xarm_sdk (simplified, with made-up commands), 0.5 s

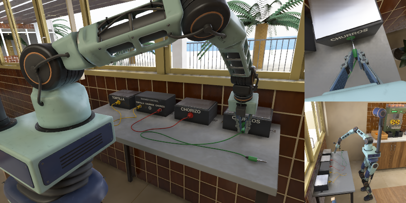R 572 -397 857, 43 -4 -90, -7 -100 0, 15. Base. Camera -241 -444 1238, 81 50 -31, 51 -86 -6
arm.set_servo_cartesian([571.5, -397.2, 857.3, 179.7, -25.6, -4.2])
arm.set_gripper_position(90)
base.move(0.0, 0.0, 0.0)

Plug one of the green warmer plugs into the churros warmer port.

arm.set_servo_cartesian([585.8, -396.8, 860.2, 179.3, -26.0, -4.4])
arm.set_gripper_position(0)
